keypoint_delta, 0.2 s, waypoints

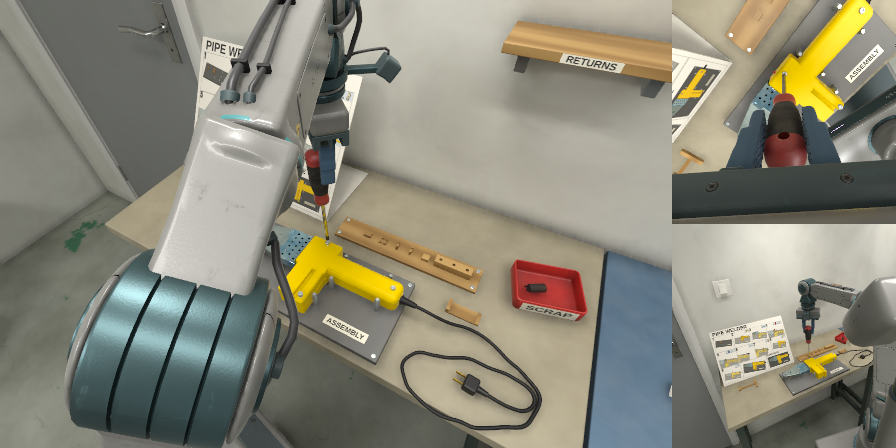R -28 343 426, 0 100 0, 25 0 -97, 31. Camera 567, -2 74 67, 100 3 0

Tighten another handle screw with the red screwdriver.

R500506497535500484465500513
